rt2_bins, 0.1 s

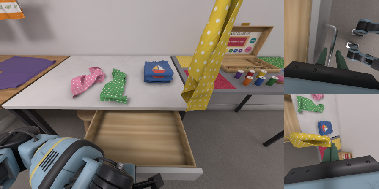R 541 -200 1267, 75 18 -64, 64 6 76, 2. L 310 32 722, 16 -13 -98, -99 3 -16, 29. Base. Head 0 40. Camera 241 0 1177, 77 0 -64, 0 -100 0

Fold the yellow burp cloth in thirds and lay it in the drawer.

0 128 129 127 124 124 134 255 128 128 133 128 128 128 188 128 128 128 128 128
